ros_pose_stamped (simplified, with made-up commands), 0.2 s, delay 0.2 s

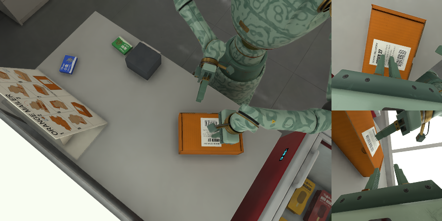R 497 164 132, 75 64 -16, 9 14 99, 40. L 523 304 105, 23 -15 -96, -55 -83 0, 12. Base. Camera 794 365 970, -18 -26 -95, -84 54 1
right_pose: {position: {x: 0.4969, y: 0.1640, z: 0.1323}, orientation: {x: 0.300, y: 0.700, z: 0.582, w: 0.285}}
right_gripper: {position: 0.0400}
left_pose: {position: {x: 0.5226, y: 0.3039, z: 0.1047}, orientation: {x: 0.948, y: -0.285, z: 0.134, w: 0.040}}
left_gripper: {position: 0.0124}
base: {forward: 0.0000, left: 0.0000, turn_left: 0.000}

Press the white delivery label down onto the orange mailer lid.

right_pose: {position: {x: 0.4991, y: 0.1611, z: 0.1340}, orientation: {x: 0.301, y: 0.699, z: 0.583, w: 0.286}}
left_pose: {position: {x: 0.5167, y: 0.2946, z: 0.0863}, orientation: {x: 0.948, y: -0.286, z: 0.133, w: 0.041}}
base: {forward: -0.0001, left: 0.0000, turn_left: 0.000}
